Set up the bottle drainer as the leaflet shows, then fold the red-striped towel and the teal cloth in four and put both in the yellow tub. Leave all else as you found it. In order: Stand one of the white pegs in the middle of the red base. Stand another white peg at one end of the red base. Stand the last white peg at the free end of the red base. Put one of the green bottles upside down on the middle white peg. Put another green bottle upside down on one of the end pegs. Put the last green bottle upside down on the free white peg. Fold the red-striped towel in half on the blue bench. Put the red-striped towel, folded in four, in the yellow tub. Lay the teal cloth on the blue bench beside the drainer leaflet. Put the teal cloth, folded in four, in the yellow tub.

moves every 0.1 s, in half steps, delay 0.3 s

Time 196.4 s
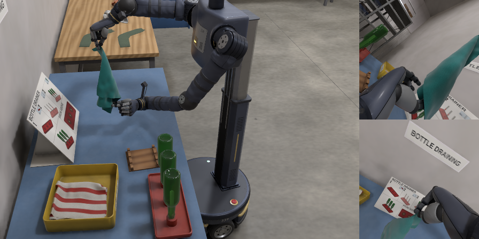C536 R408675625485597483402482487000t505544623i518545623m506545563r490543556l478542551e433659713 L419749622404486474471534590023t515480625i516427626m506457574r490460566l479461560e510734610

hold
L496500497t500497500i500502500
L491498493t500492499i500507499m500500499r500500499l500500499
Lt500494500i500506500m500500499r499500500l501500500
Lt500495500
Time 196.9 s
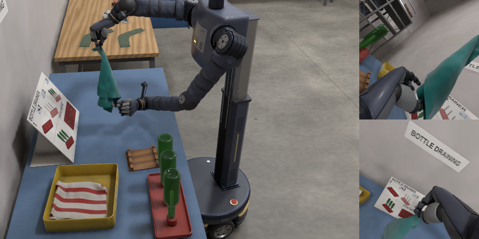C536 R408675625485597483402482487000t505544623i518545623m506545563r490543556l478542551e433659713 L419749622404486474471534590023t515480625i516427626m506457574r490460566l479461560e510734610

Lt500497500i500504500m500500501r500500501
Lt500496500i500505500
Lt500496500i500505500
Lt500496500i500505500
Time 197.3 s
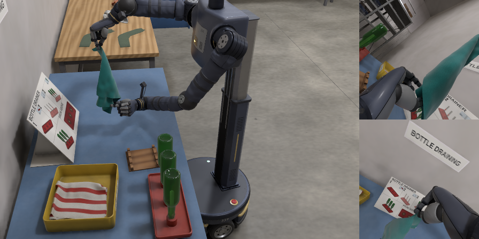C536 R408675625485597483402482487000t505544623i518545623m506545563r490543556l478542551e433659713 L418749621404486474471534590013t515473624i516433626m506457573r489460566l479461560e510733610

Lt500496500i500505500
Lt500496500i500505500
Lt500496500i501505500
Lt500496500i501506500
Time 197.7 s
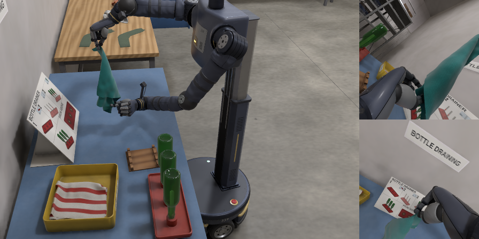C536 R408675625485597483402482487000t505544623i518545623m506545563r490543556l478542551e433659713 L418749621404486474471534590005t515468624i516439626m506457575r490460566l479461560e510733610

Lt500496500i501506500
Lt499495500i500506499
Lt500495500i501506498
Lt500494499i501506498
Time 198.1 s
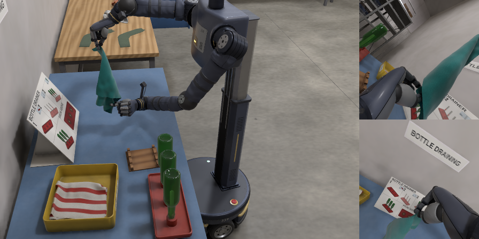C536 R408675625485597483402482487000t505544623i518545623m506545563r490543556l478542551e433659713 L418749621404486474471534590000t515464624i517445626m506457575r490460566l479461560e510733610

Lt500492499i501504499
Lt501488496i502510496m500500499r500500499l500500499
Lt502479492i503520492m500500497r500500497l500500497
Lt503471487i505529486
